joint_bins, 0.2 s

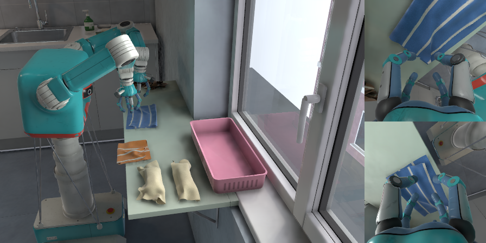R joints 124 38 -101 121 109 -60 -6, 333 -48 85, 3 -1 -100, -24 97 -1, 44, tips 0 -29 123, 29 0 123, 0 29 123, -28 0 123. L joints 103 50 -85 114 -71 79 -10, 377 117 87, -13 -1 -99, -2 -100 1, 52, tips 0 33 123, 32 0 123, 0 -33 123, -33 0 123. Torso joints 303. Base. Camera 376 -1494 768, 12 88 -47, 99 -14 -1

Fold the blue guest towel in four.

132 122 126 126 128 131 160 88 128 128 128 128 128 128 128 128 128 128 128 128 126 120 131 112 133 136 100 105 128 128 128 128 128 128 128 128 128 128 128 128 128 128 128 128
